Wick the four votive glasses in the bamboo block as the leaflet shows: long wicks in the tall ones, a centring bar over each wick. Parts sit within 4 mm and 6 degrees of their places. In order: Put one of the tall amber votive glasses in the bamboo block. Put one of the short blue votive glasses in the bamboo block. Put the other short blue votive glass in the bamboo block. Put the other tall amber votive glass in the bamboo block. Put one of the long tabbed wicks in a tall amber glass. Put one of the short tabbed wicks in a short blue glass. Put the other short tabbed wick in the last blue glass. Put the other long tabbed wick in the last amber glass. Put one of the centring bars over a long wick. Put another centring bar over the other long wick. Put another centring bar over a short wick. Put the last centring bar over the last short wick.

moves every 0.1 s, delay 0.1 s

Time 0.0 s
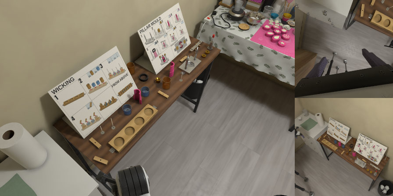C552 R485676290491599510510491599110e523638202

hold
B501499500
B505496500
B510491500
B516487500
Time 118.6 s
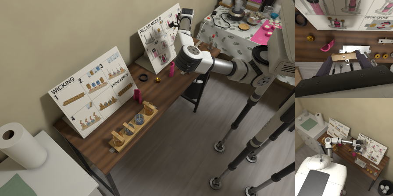C552 R546700493500600500538500593070e539635403

R473498454499483500500
R473499454500483499500
R472499453500483500500
R472500453499483500500
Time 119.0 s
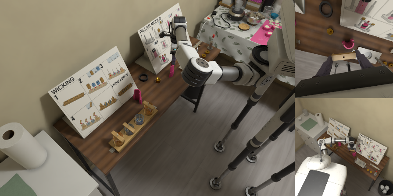C552 R534699473500600500513500599070e546634383

R473500454499483500500e517502464
R473500454500482500500e518504466
R473500453500482500500
R473500453499483500500
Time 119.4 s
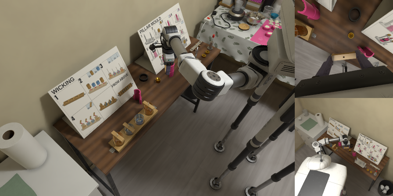C552 R522699453500600500486500599070e554635368

R473501454499483500500
R472502454500483500500
R472502453500483500500
R473503453500483501500
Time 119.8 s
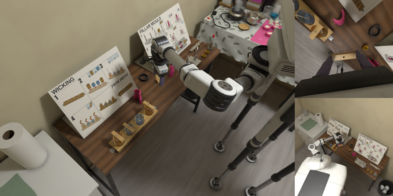C552 R510700433501600500461500592070e561635358

R473504454499483501500
R473506454499483500500
R473507454500483500500
R474510455500483501500
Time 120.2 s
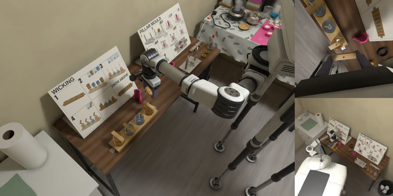C552 R498702413501600500439500579070e566637353

R475513456500484501500
R478517462499487500500
R483520470499490500500
R490518483
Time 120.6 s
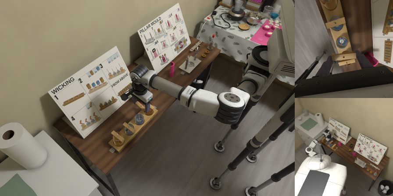C552 R489709397501600500424501565070e566642351

R495514493
R498507498e499508498
Re500506498
hold
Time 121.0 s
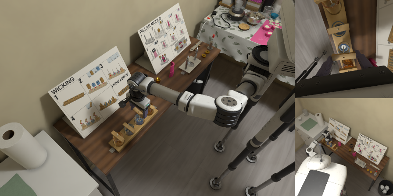C552 R487713395500600500423501564070e566645350

R500500500
hold
hold
R501503500500496500500
R501506500500493500500
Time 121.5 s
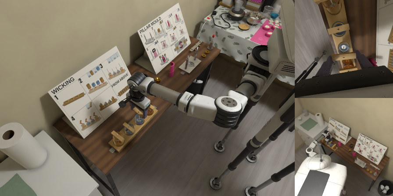C552 R488713395500600500422501563070e566645350

R500507500500493500500
R500508500500494500500
R500509500
R500511500
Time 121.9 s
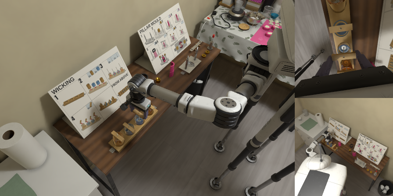C552 R488717395500600500417501556070e566646350

R500514500
R500516500
R500514500
R500511500
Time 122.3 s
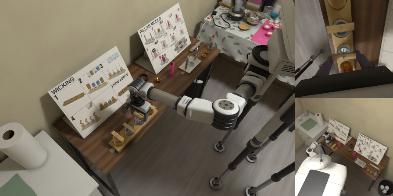C552 R488723395501600500417501556070e565649350

R500506500
hold
hold
R500500500500500500513
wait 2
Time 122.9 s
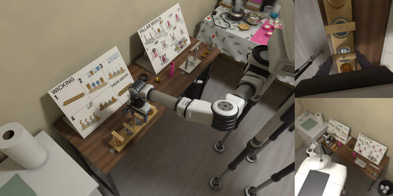C552 R488725395500600500417500556070e565650350

hold
hold
hold
R500496500
R500488500
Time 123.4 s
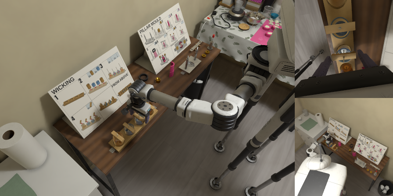C552 R488725395500600500417500556083e565650350

R500477500
R501468500
R507463501
R516461503
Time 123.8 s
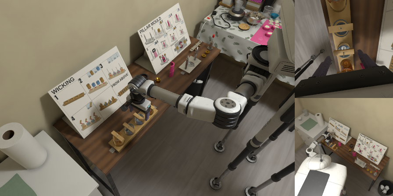C552 R488713395500600500417500556083e567643350

R524465505
R528472505
R526480504
R519488503
